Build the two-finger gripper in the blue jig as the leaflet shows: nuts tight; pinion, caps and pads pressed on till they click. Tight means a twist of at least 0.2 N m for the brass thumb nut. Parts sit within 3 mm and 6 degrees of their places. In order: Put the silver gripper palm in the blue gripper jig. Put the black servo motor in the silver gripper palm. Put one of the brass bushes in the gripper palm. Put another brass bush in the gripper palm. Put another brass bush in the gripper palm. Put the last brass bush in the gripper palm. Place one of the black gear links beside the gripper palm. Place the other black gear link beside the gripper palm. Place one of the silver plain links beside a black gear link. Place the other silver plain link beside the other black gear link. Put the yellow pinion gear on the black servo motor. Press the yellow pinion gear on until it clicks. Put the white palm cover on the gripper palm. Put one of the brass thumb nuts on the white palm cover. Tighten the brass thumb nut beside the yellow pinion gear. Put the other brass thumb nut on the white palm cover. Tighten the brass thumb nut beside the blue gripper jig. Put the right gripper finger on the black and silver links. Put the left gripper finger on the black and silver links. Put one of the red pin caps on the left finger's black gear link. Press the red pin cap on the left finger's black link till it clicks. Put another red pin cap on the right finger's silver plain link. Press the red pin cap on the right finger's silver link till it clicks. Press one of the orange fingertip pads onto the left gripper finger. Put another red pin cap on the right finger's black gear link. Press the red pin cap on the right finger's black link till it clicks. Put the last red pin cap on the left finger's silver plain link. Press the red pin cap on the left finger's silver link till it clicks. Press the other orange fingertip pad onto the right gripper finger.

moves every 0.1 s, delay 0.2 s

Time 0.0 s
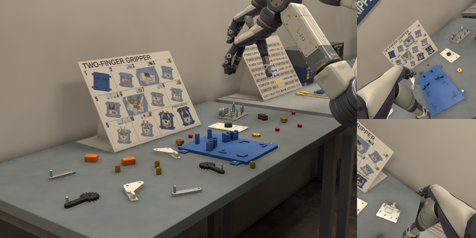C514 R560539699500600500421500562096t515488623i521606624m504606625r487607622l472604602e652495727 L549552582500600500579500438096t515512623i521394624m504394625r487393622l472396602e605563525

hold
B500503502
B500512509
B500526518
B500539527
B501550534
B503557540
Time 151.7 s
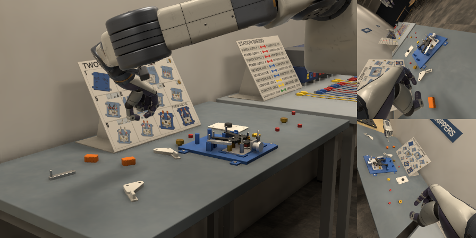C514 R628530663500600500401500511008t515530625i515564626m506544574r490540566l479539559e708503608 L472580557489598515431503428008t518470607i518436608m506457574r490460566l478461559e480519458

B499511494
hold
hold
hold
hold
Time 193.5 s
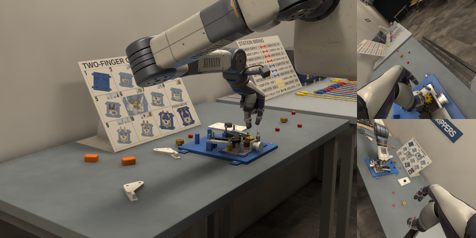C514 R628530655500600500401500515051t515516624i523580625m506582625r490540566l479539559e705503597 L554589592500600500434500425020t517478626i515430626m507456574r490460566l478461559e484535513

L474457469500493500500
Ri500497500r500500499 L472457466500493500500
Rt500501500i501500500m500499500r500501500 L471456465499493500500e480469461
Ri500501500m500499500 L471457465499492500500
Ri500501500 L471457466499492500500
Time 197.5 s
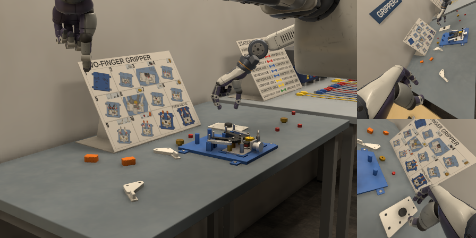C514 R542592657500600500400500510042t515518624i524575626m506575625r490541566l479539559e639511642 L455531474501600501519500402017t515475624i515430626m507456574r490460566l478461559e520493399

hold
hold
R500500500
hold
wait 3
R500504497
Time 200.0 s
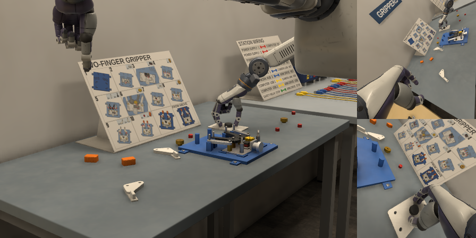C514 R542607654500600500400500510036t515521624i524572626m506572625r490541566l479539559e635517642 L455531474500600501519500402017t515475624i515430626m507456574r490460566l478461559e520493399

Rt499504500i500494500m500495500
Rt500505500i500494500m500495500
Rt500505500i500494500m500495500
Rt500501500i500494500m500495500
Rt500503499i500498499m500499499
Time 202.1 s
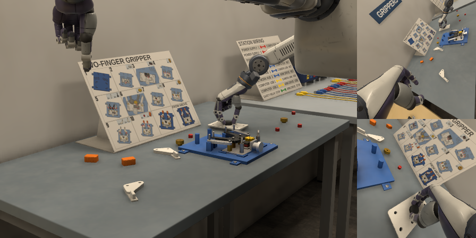C514 R542604654500600500400500510019t515528624i524561626m507564626r490542557l478541551e636516642 L455531474500600501519500402017t515475624i515430626m507456574r490460566l478461559e520493399

R502461468500480500500
R503470455500472500500
R504481447500466500500e502496500
R504492442499463500500e493500501
R503497441499462500500
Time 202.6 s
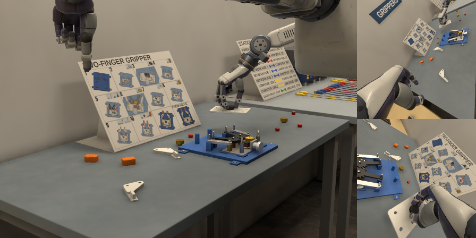C514 R543589644500600501401500486019t515528624i524561626m507564626r489543556l478541551e642510642 L455531474500600501519500402017t515475624i515430626m507456574r490460566l478461559e519493399

R503500440499462499500
R503500440499462499500
R504501439499462500500
R504501441499462500500
R504502443500464500500e466506499
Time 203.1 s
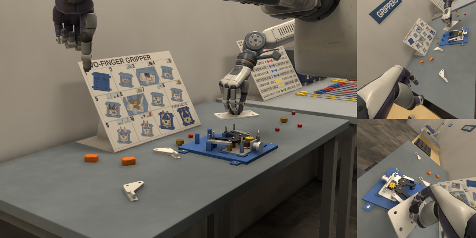C514 R545587613500600500432500426019t515528624i524561626m507564626r489543556l478541551e636512642 L455531474500600500519500402017t515475624i515430626m507456574r490460566l478461559e519493399

R503502448500467500500e464504498
R502506458500473500500
R502509470499481499500 L500500500
R501508484499490499500
R501504494500496500500
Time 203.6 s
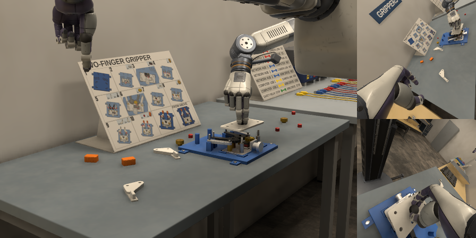C514 R546588588500600501480500402019t515528624i524561626m507564626r489543556l478541551e621516642 L455531474500600500519500402017t515475624i515430626m507456574r490460566l478461559e519493399

hold
hold
hold
Rt502513497m499493497
hold
hold
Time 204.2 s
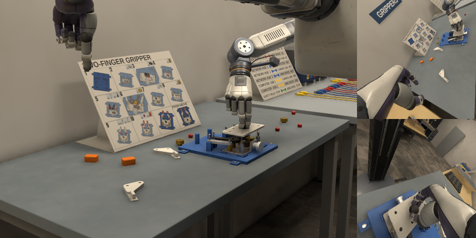C514 R546590586500600500486500401019t515528624i524561626m507564626r489543556l478541551e617518641 L455530474500600501519500402017t515475624i515430626m507456574r490460566l478461559e519493399

hold
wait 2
R500501500
R500503500
R500505500
R500504500
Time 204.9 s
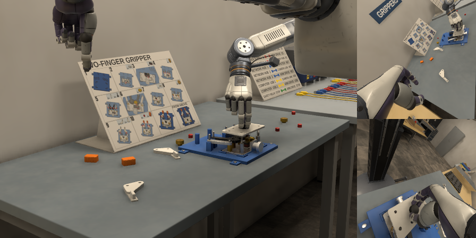C514 R546590586500600500486500401019t516528625i524561626m506563625r489543556l478541551e617518641 L455531474500600501519500402017t515475624i515430626m507456574r490460566l478461559e519493399

R499503500
R499502499
hold
R501500499
R502500500
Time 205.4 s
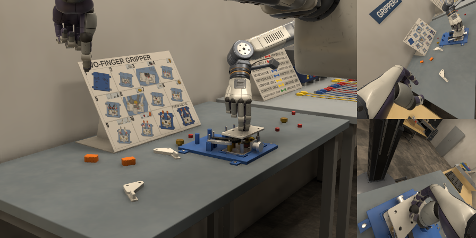C514 R546592586500600500486500401019t516528625i524561626m506563625r489543556l478541551e617519640 L455531474500600501519500402017t515475624i515430626m507456574r490460566l478461559e519493399

hold
R500501501
hold
R499501500
R499502500
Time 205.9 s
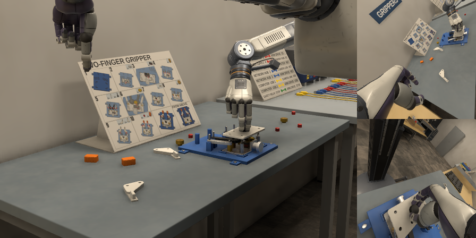C514 R547592586500600500486500401019t516528625i524561626m506563625r489543556l478541551e617519640 L455530474500600501519500402017t515475624i515430626m507456574r490460566l478461559e519493399

R500504500
R500505500
R500505499
R500504499t500512497m500494498
R500504500
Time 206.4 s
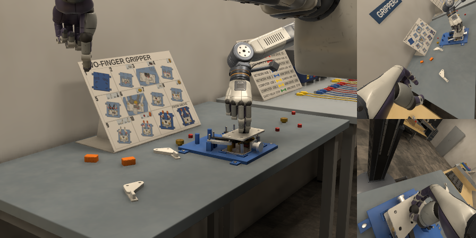C514 R546594586500600500486500401019t516528625i524561626m506563625r489543556l478541551e617520640 L455531474500600501519500402017t515475624i515430626m507456574r490460566l478461559e519493399

R500504500
R500504500
R500503500
R500503500
R500502500
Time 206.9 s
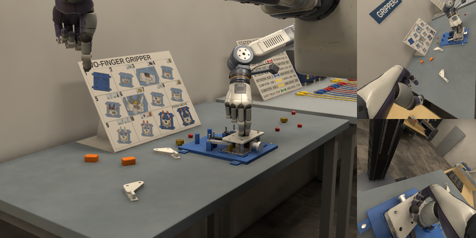C514 R546596585500600500486500401019t515528625i524561626m506564625r489543556l478541551e617521640 L455531474500600501519500402017t515475624i515430626m507456574r490460566l478461559e519493399

hold
hold
Rt501509498i499495499m500495498
Rt500503499i500498499m500498499
Rt500499500i500501500m500501500
Rt500497500i500503500m500503500
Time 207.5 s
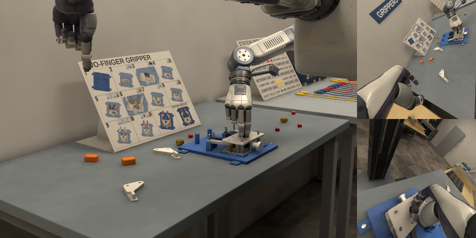C514 R546597585500600500486500401020t515528625i524561626m506564625r489543556l478541551e617521640 L455531474500600501519500402017t515475624i515430626m507456574r490460566l478461559e519493399

Rt500496500i500505500m500505500
Rt500493500i500511500m500508500r500499502l500499502
Rt500497500i500508500m500506500r500498506l501498505
Rm500503500r501498506l500499504
Rr500500502
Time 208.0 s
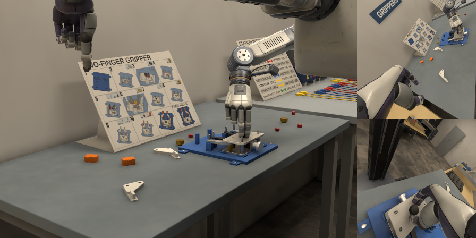C514 R546596585500600500486500401034t515521625i524570626m506571626r490542558l478541552e617521640 L455531474500600501519500402017t515475624i515430626m507456574r490460566l478461559e519493399

Rr500500502l500500502
Rr500500502
hold
Rr500500502l501500502
Rr500500502
R500498500
R500494500l500499501
R501489501
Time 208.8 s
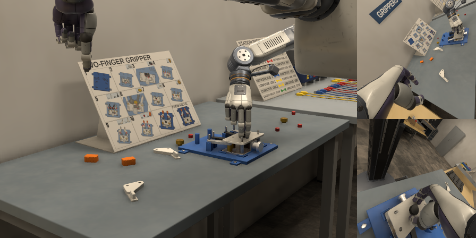C514 R546596586500600500486500401036t515521625i524572626m506572626r490541565l479540559e617521640 L455531474500600501519500402017t515475624i515430626m507456574r490460566l478461559e519493399

R503483505
R506479511e510485505
R513484523
R519491535
R525498545
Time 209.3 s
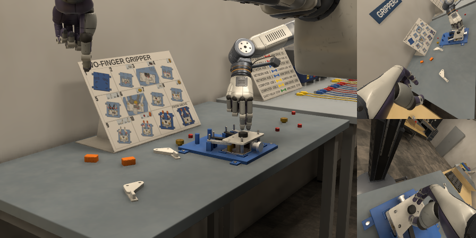C514 R548589588500600500486500401036t515521625i524572626m506572626r490541566l478539560e619518641 L455531474500600501519500402017t515475624i515430626m507456574r490460566l478461559e519493399

R528500550
R530501552e534493500
R530500552e531492499
R530500553e527490499
R530500553
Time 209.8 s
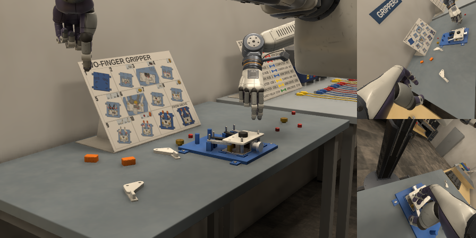C514 R560588610499600500486500401036t515521625i524572626m506572626r490541566l478539560e635514642 L455530474500600501519501402017t515475624i515430626m507456574r490460566l478461559e519493399

R530500553
R530500553
R530501553
R529501553500500499500e506498499
R529505553e501497500
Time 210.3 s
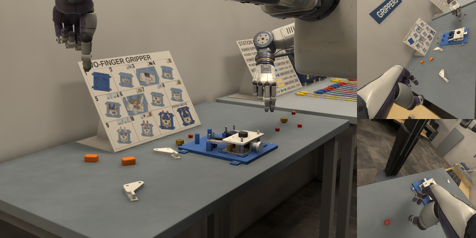C514 R575588636499600500486500401036t515521625i524572626m506572626r490541566l478539560e647512641 L455530474500600501519500402017t515475624i515430626m507456574r490460566l478461559e519493399

R529510552
R529518551
R528522549
R523522541501501500500
R517519530
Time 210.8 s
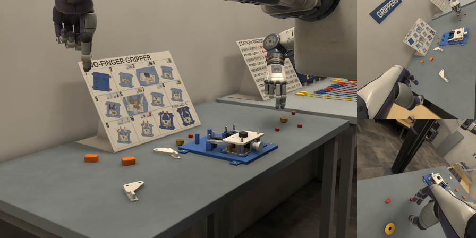C514 R589593661500600499486499401036t515521625i524572626m506572626r490541566l478539560e647512641 L455530474500600501519500402017t515475624i515430626m507456574r490460566l478461559e519493399

R509512517
R504506509
hold
hold
hold
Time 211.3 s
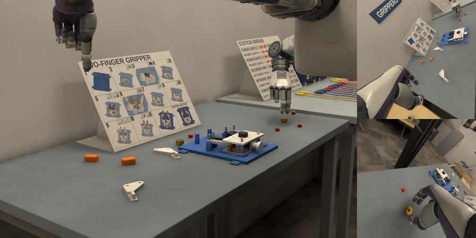C514 R595599672500600500485500401036t515521625i524572626m506572626r490541566l478539560e641517641 L455531474500600500519500402017t515475624i515430626m507456574r490460566l478461559e519493399

hold
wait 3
R500508499t500499500i500502500m500502500
R500516498
R500520498m500501500
R499515500t500499500
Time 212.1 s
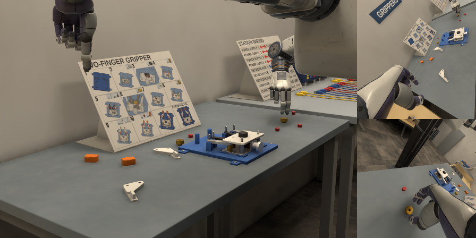C514 R595601672500600500485500401037t515521625i524573626m506573626r490541566l478539560e640518641 L455531474500600501519500402017t515475624i515430626m507456574r490460566l478461559e519493399

R499511500
R500508500e493502501
R500506500
R500504500
hold
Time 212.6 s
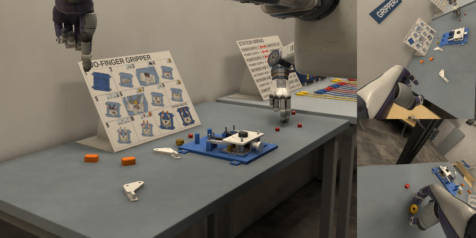C514 R595607672500600500485500401039t515520625i524574626m506574626r490541566l478539560e637522640 L455530474500600501519500402017t515475624i515430626m507456574r490460566l478461559e519493399

hold
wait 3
Rt500506500i499493500m500494500
hold
Rt500506500i500493500m500494500
Rt500505500i500493500m500494500
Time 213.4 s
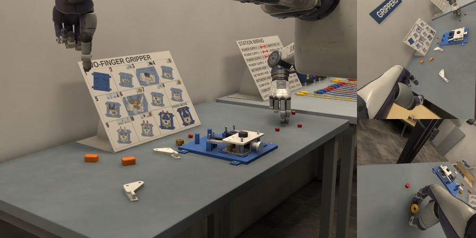C514 R595608672500600500485500401036t515521625i524572626m506572626r490541566l478539560e636522640 L455531474500600501519500402017t515475624i515430626m507456574r490460566l478461559e519493399

Rt500505500i500493500m500494500
Rt500502500i500493500m500494500
Rt500500499i500498499m500494499
Rt501506499i499495499m500498499
R500501501t502514497i499494498m500498498r500500498l501501498
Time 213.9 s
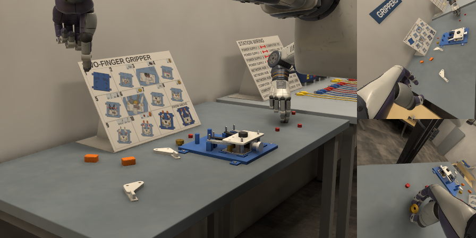C514 R595608672500600500485500401021t515527625i524563627m506563626r490541566l478539560e636522640 L455531474500600501519500402017t515475624i515430626m507456574r490460566l478461559e519493399

Rt502515496m500498498r500500497
Rt501513497i499493498m500497499r500500497l501500497
Rm499496499r500500497l501500497
Ri498492497r500500497
Rr500500497l500500498
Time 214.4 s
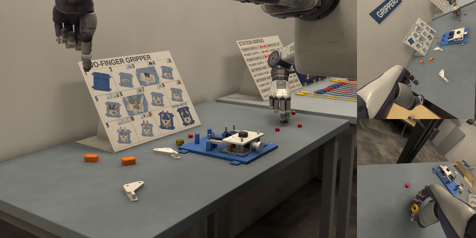C514 R595608672500600500485500401019t515528624i524563626m507562625r490541563l479540558e636522640 L455530474500600501519500402017t515475624i515430626m507456574r490460566l478461559e519493399

Rr500500497l500500498
hold
R500499500t502512497r500501498l500501498
R500497500
R500494500
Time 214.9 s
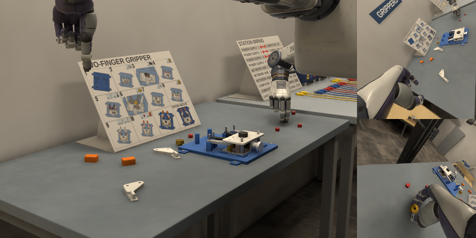C514 R595608672500600500485500401019t514528625i524562626m506561625r490540559l479539553e636522640 L455531474500600501519500402017t515475624i515430626m507456574r490460566l478461559e519493399

R500489499r499501499l500501499
R499478497500499500500
R497468493500496500500
R492461483500491500500r500501499l500501499
R486461471499486499500
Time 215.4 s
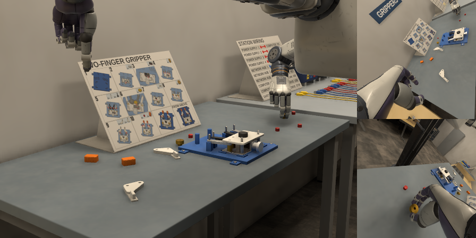C514 R595602671500600500486500401019t514528625i524562626m506561625r490542557l478541552e639519641 L455531474500600500519500402017t515475624i515430626m507456574r490460566l478461559e519493399

R480469458499481499500e509482501
R476481450499477500500t503513496i499491497e500487502
R475492446499475500500t503515496m500495498
R474497445499474500500t503516496i498490497
R474499445500474500500i498489497
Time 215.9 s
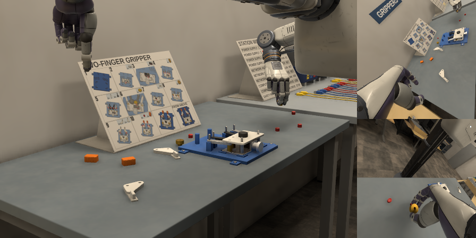C514 R587588654500600500515500401018t514529624i524562626m506561625r490543556l478542551e645511642 L455531474500600500519500402017t515475624i515430626m507456574r490460566l478461559e519493399

R474500445500474500500t502515496
R474500445500475500500e468503502
R474500445499474500500e462503501
R474500445499474500500e458504499
R474500445499474500500e454507496
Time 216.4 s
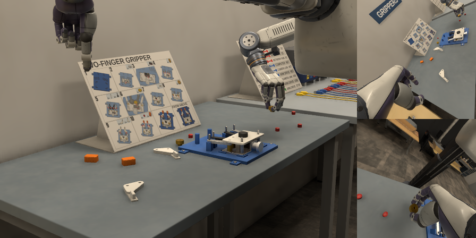C514 R575588627500600501555501416018t514529624i525562626m506561625r490543556l478542551e634512643 L455530474500600500519500402017t515475624i515430626m507456574r490460566l478461559e519493399

R475500445499475500500t502514496e451508493
R475501446500475500500t502515496e449508490
R478504451500478500500e450508487
R481507460500481500500t503514496
R488508473499488500500t503515496
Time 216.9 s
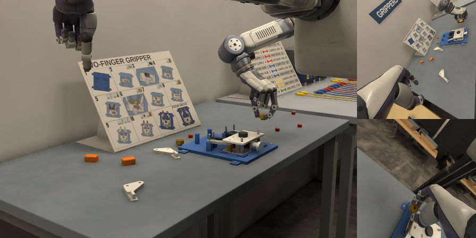C514 R563588604500600500583500444018t514529624i525562626m506561625r490543556l478542551e612515640 L455531474500600500519500402017t515475624i515430626m507456574r490460566l478461559e519493399

R493507485499493500500t502511497i498491497m501497498
Ri498490497
Rt502511497i498491497m500497499
hold
hold
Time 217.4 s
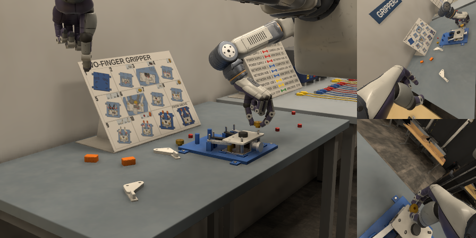C514 R558591591500600500592500461018t514528624i525562626m507561625r490543556l478542551e599518636 L455531474500600500519500402017t515475624i515430626m507456574r490460566l478461559e519493399

hold
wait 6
R501501500
R501502500
R501503500501499500500
R500504500
